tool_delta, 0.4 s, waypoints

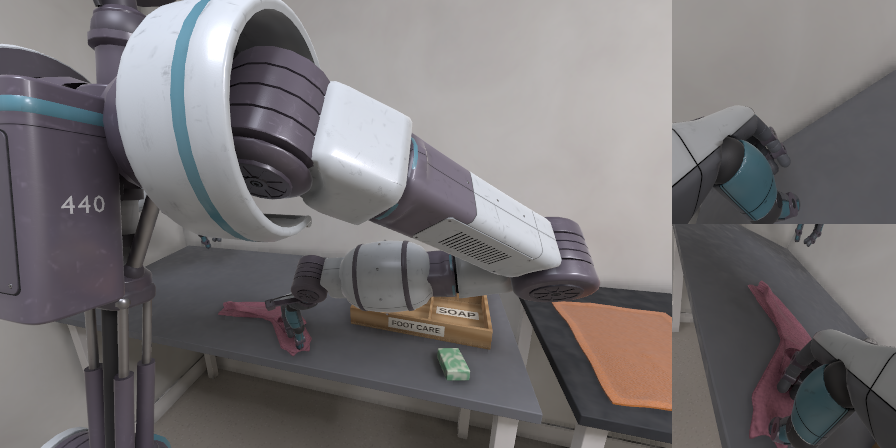R -131 537 722, 1 100 0, -41 0 91, 34, tips 21 29 153, 30 84 154, 6 85 154. L -527 419 1204, 4 99 14, -30 14 -94, 38, tips 22 -29 153, 30 -87 155, 6 -87 154. Base. Camera 558, -1 29 96, 100 4 0

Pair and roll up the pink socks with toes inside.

R500499506500500500492t501507501i500496500m500497500 L500499500500500500501t500500500m500500501 B500500500
